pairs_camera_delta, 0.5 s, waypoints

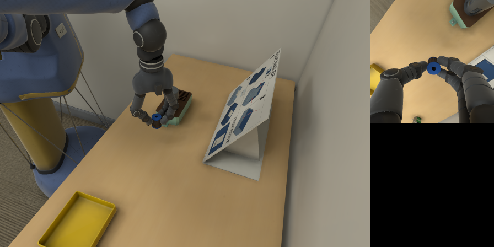R -91 -18 765, -4 72 70, 91 -26 31, 19, tips 0 -21 176, 15 20 177, -15 20 178. Base. Camera 686, 5 -72 -69

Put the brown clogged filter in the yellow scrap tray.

position x=-77 y=+70 z=-127 rotation rx=-0.4 ry=-0.4 rz=+0.5 grip=-15 thumb thumb_x=+0 thumb_y=+11 thumb_z=-5 index index_x=+0 index_y=-9 index_z=-3 middle middle_x=+0 middle_y=-9 middle_z=-3 | base forward=+0 left=+0 turn_left=+0.0
